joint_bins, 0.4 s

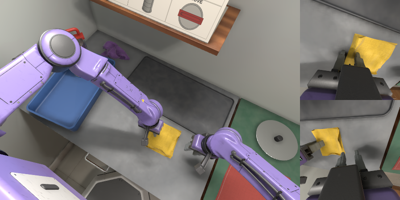R joints 93 48 56 106 -69 -57 56, 443 -165 88, -5 25 -97, 18 -95 -26, 30. L joints 90 9 48 89 -76 -50 100, 436 16 14, 1 -9 -100, 14 -99 9, 32. Torso joints 833. Base. Camera 219 -79 798, 40 22 -89, 55 -84 4

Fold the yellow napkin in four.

128 128 128 128 128 128 128 80 127 124 128 125 130 127 129 53 128 128 128 128
